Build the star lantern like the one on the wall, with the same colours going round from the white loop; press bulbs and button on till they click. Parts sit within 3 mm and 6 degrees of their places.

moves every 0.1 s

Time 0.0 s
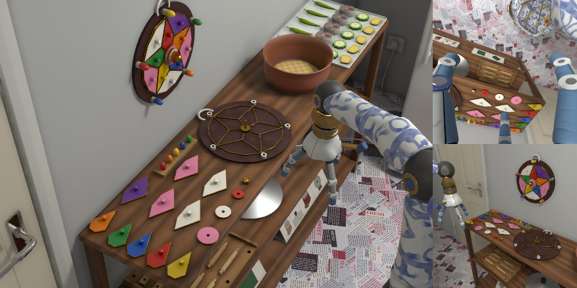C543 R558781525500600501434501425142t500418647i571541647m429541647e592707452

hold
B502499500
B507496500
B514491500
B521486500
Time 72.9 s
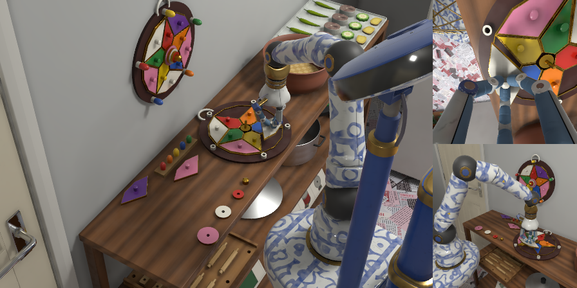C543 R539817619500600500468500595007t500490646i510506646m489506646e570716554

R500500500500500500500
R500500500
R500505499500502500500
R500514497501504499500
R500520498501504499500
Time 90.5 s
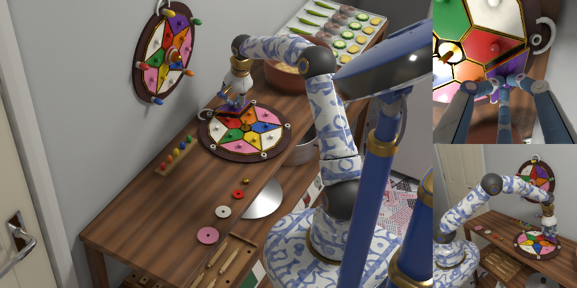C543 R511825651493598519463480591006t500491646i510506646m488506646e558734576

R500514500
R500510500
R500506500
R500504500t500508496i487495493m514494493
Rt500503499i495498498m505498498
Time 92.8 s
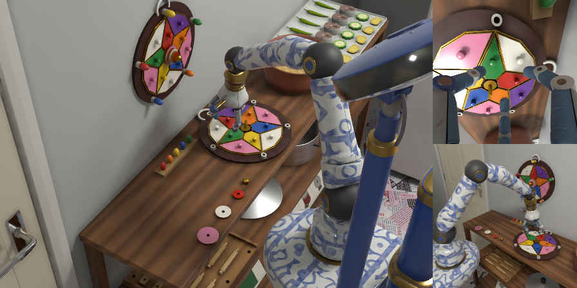C543 R506819622494598517467482593067t500458647i536521647m464521647e559720558

R489500432495504498500
R489500432495504499500
R489500432495504499500
R488500431495504498500
R488500432495504498500
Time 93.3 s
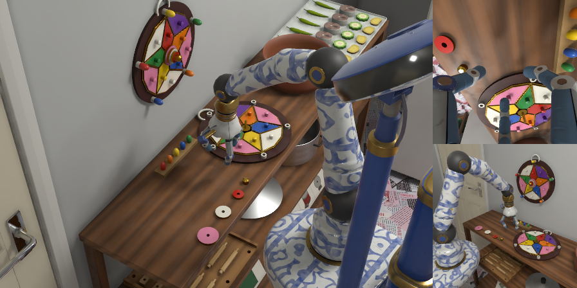C543 R500819586497599510474489596068t500458647i536521647m463521647e558712541

R489500432495505499500
R489499433495504499500
R488500432495504499500
R488501432496504499500
R489503434496503499500
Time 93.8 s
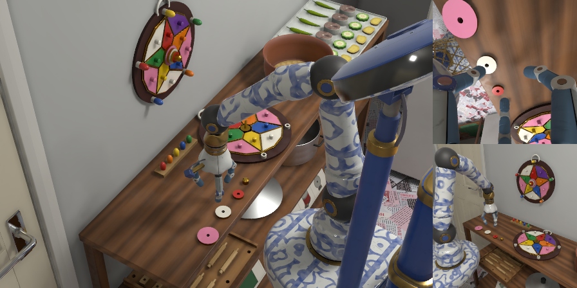C543 R494819549499600504482496598068t500458647i536521647m463521647e558709528

R490506439496503499500
R491508447
R494508462498501500500
R497506477498501500500
R498504489
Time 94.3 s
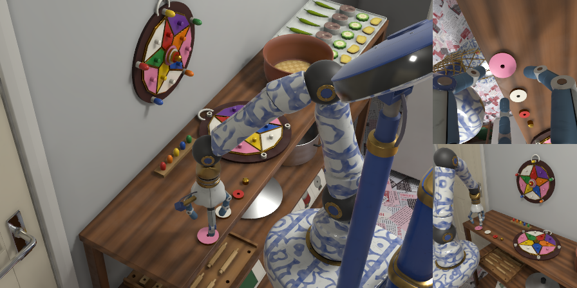C543 R490822525500600501485499599068t500458647i536521647m463521647e554709525

hold
hold
hold
R499511499
R499522499e484506514
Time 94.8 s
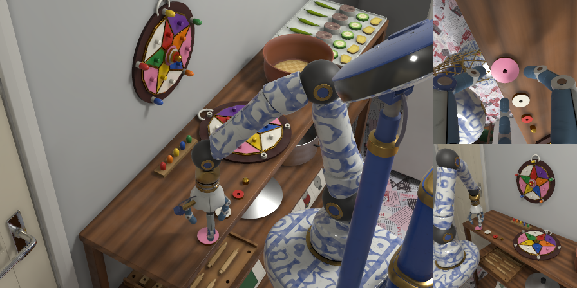C543 R490826524500600500485500599068t500458647i536521647m463521647e552710526

R499525499e483508514
R500520500e486507509
R500514500
R500509501t500503500i498499500m503499500
R500506500t500504499i496497499m505498499
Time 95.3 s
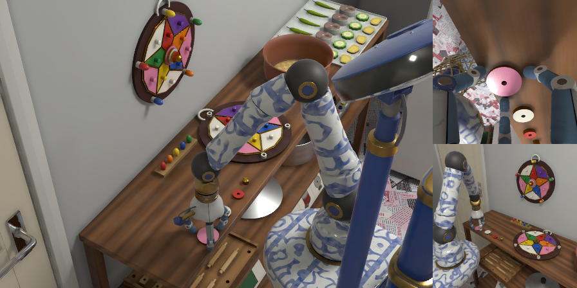C543 R489834524500600500485500599067t500458647i535521647m464521647e545713531

Rt500506499i494496499m507497499
Ri493496499m507496499
R501503500t500504499i493496499
Rt500504499i494497499m505497499
Ri495497500
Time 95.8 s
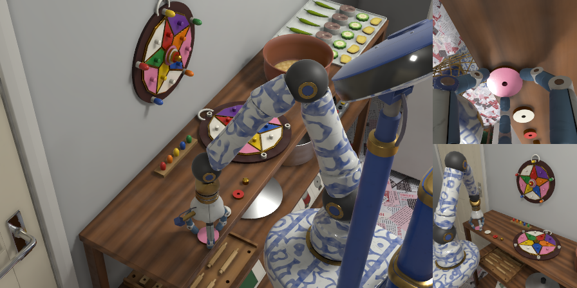C543 R489835524500600500485500599055t500465646i530517645m469518646e545713531

Rt500503500m505497500
hold
hold
hold
R500495500
R500485501
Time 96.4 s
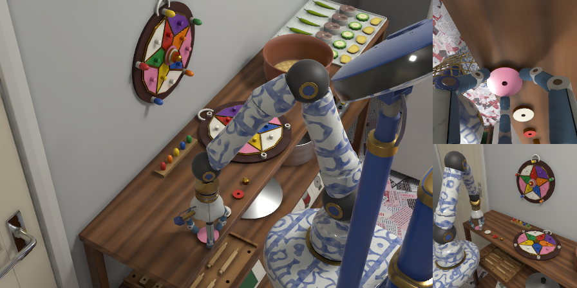C543 R489833524500600500485500599053t500465646i529517646m470518646e545713531

R502470510i496497499
R506461522t500503499
R512467540i496498499
R515479556500500500500
R518491566
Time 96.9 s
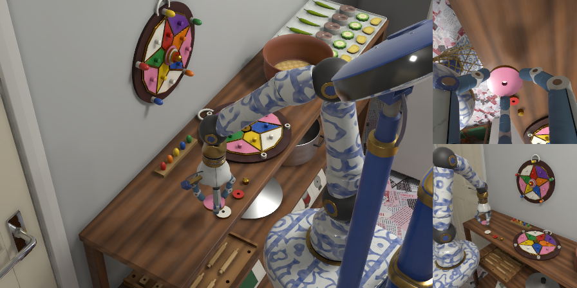C543 R494818544500600500485500599053t500465646i529517646m470518646e558709526

R519497568
R519500567
R519500567
R519500568501500500500
R518501568
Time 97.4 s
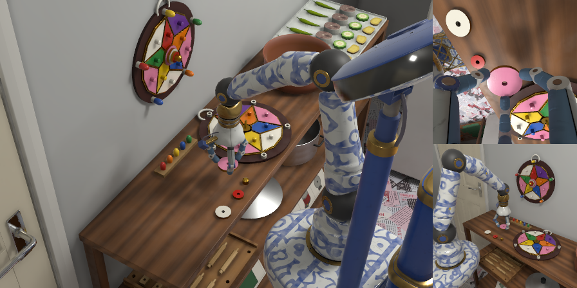C543 R505818580500600499485501599053t500465646i529517646m470518646e559711537

R519501568e502511535
R519500568
R519500567
R518501567
R517501563
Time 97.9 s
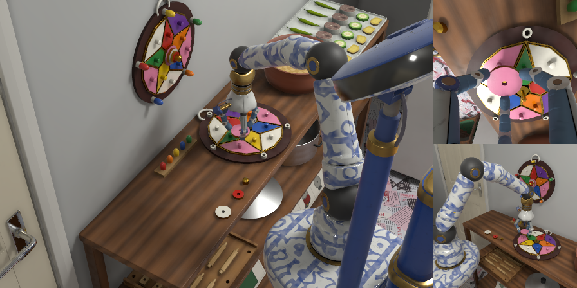C543 R515818615500600499485501599053t500465646i529517646m470518646e560718557

R515501555
R510501539
R506501524
R503500511
R501500504501500501500
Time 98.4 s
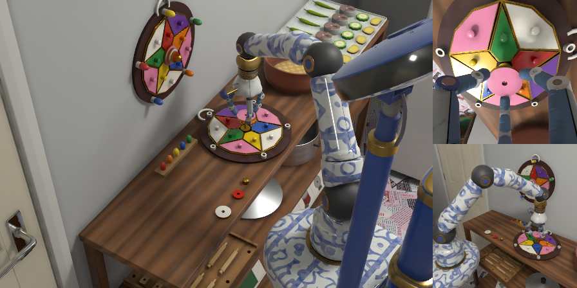C543 R519818630500600500485501599053t500465646i529517646m470518646e560726567

hold
hold
R500504499501500500500
R500509498502500500500
R500510498
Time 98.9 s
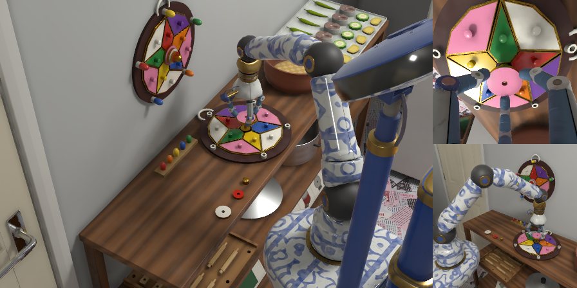C543 R519821630499600502485498599053t500465646i529517646m470518646e560725567

R500509499
R500511500
R500514500
R500514500
R499512500
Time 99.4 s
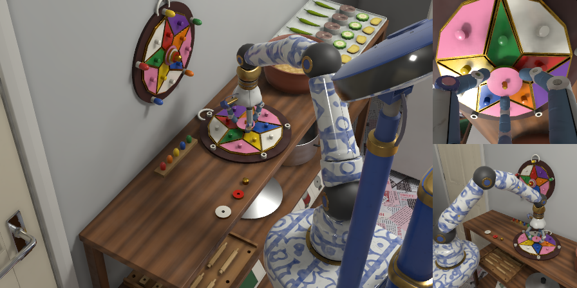C543 R519827630499600502485498599053t500465646i529517646m470518646e559727569

R500509499
R500506500t500502500i497498499m503498499
Rt500501500i499499500m501499500
R500499500t500499500i501500500m499500500
Rt500499500i501501500m499501500
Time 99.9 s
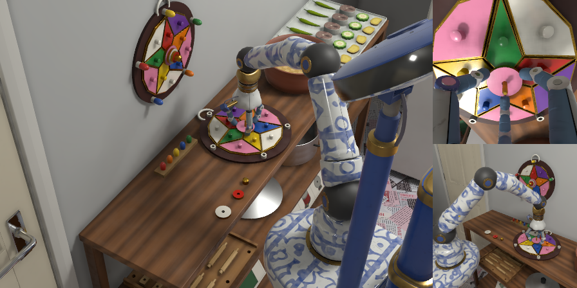C543 R519829630499600502485498599055t500464646i530517646m469518647e559728570

R500499500t500498500i502501500m498501500
R500498500t500497500i502502500m498502500
R500497500t500496500i504503500m496502500
hold
Rt500498500i503502500
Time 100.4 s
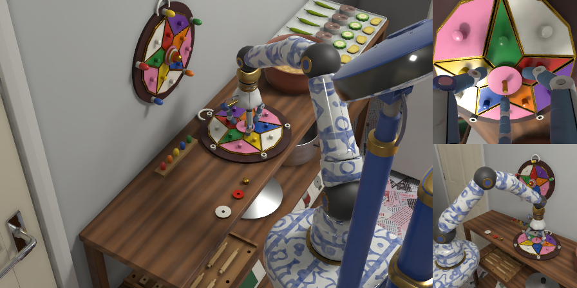C543 R519829630499600502485498599063t500460646i534520646m465520646e559728569

Ri502501500
Rt500499500
R500498500
R500491500
R499484497t500502500i498499500m502499500
R496480482500501500500t500504500i496497500m504498500
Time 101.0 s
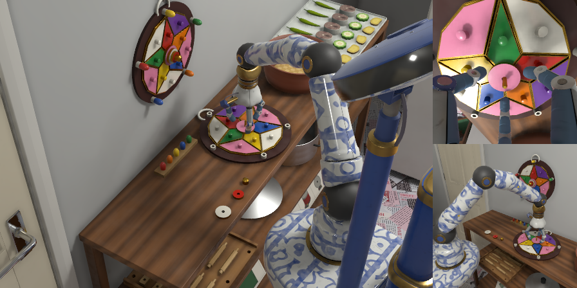C543 R519825630499600502485498599065t500460646i535520646m465520646e559726568

R492479463e505479473
R488485446500502500500t500501500i498499500m502499500
R486493436499504499500t500504500i495497499m506497499
R485498431499505499500t500501500i499500500m501499500
R485499430498505500500t500504499i495497499m505497499
